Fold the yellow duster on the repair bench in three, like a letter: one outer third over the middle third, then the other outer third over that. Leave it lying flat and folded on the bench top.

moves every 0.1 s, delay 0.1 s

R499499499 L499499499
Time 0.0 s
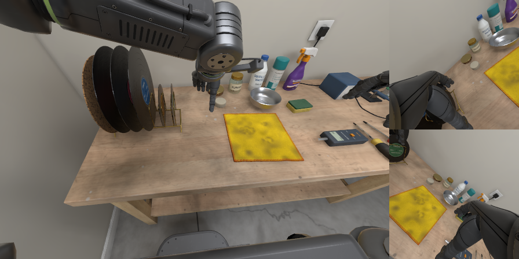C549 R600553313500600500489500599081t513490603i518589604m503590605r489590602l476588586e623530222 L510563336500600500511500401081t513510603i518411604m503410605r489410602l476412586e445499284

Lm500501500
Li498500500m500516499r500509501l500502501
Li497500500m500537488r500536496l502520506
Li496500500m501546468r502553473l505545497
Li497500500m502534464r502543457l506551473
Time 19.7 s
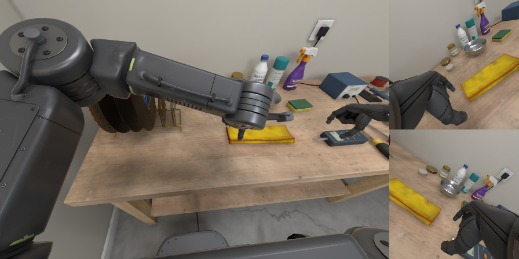C549 R612583325483598500496500600032t512509604i512570605m506537563r491534555l482532550e625531228 L534583322518598501503500400032t512491604i512431605m505463562r492466555l482467550e451525301

done
